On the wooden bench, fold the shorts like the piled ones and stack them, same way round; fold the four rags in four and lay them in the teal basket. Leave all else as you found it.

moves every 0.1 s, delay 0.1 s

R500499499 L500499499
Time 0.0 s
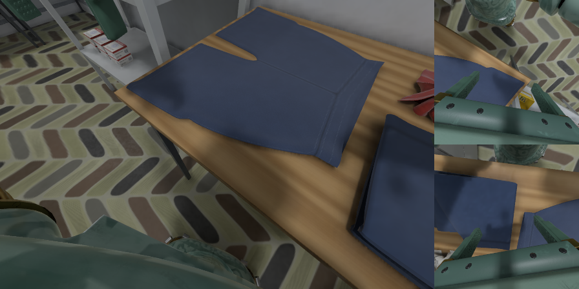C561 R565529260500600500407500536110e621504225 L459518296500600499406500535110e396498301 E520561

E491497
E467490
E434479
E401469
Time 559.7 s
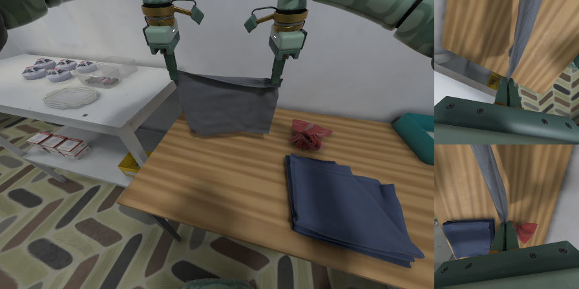C547 R541548359507600506504493600003e576509296 L466546362500600507497507400002e431502295 E500547

hold
hold
hold
hold
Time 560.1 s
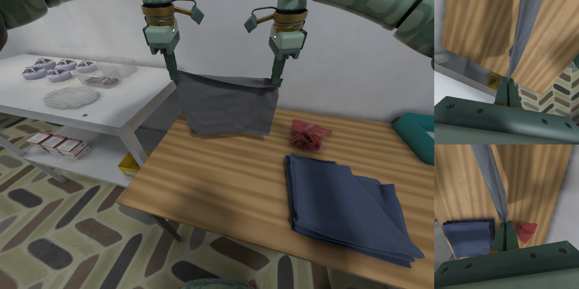C547 R541548359507600506504493600003e576509296 L466546362500600507497507400002e431502295 E500547

hold
hold
hold
hold
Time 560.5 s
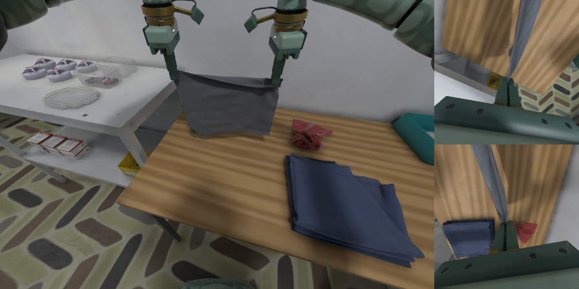C547 R541548359507600506504493600003e576509296 L466546362500600507497507400002e431502295 E500547

hold
hold
hold
R500504498 L500504498
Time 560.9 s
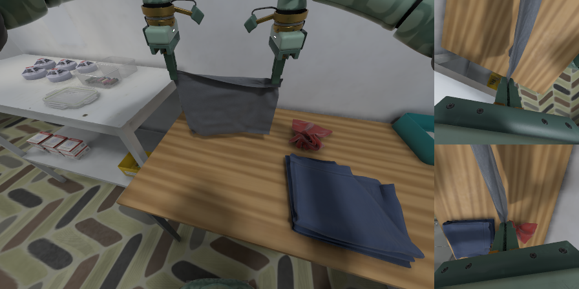C547 R541548359507600506504493600003e576509296 L466546362500600507497507400002e431502295 E500547

R500510496 L500509496
R500514493 L500512493
R500515489 L500513490
R499512484 L499511485
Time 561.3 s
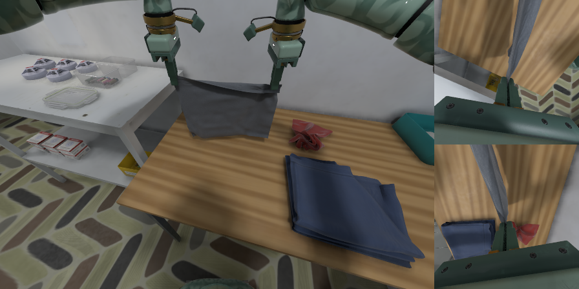C547 R541553357508599507504493600003e579511296 L466550360500600508497508400002e428503295 E500547

R499509480e519509496 L499509480
R499507477501500500500 L499506477
R499506476 L500506476501501500500e481492490
R499507476 L500507476e481494490
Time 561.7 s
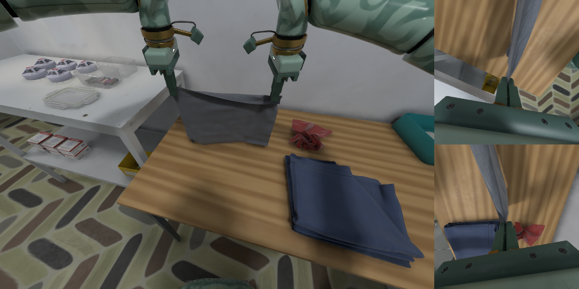C547 R541557348508599508504491600003e589515294 L466555350500600509496509400002e418501292 E500547

R499509477500500500500 L499508477501500500500
R499511479501499501500 L499510480501500499500
R499512480502499501500 L499511481501500499500
R499513480502500500500 L499513480502500500500
